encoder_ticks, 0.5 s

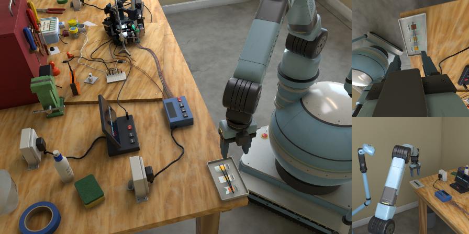R joints -79 34 16 81 -10 66 -39, 170 729 119, 0 0 -100, 70 71 0, 57. Camera -33 1338 904, 39 -58 -71, -85 -52 -4
1152,2440,2235,2972,1930,2799,1606,57

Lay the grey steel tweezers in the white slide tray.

done
